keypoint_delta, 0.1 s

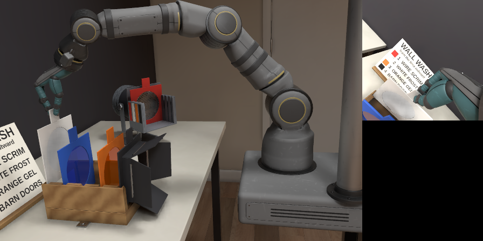R -316 169 783, 0 100 -1, -97 0 23, 0, tips 12 31 105, 17 42 105, 3 44 105. Base. Camera 413, -2 26 97, 100 6 0

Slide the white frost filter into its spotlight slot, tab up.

R504437516t501510497i500497499m501499500 B500500500
